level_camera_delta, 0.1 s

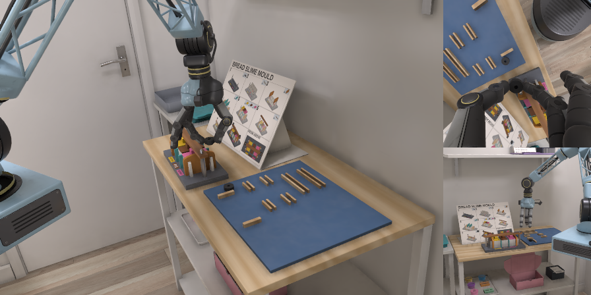R -87 456 1076, 0 100 0, -99 0 12, 23, tips 0 -27 176, 30 94 176, 0 20 178, -30 96 176. Camera 633, -4 42 91, 99 11 0

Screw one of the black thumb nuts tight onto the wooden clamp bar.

R495497511500462500485t500512496i500500500m500483493r500500500
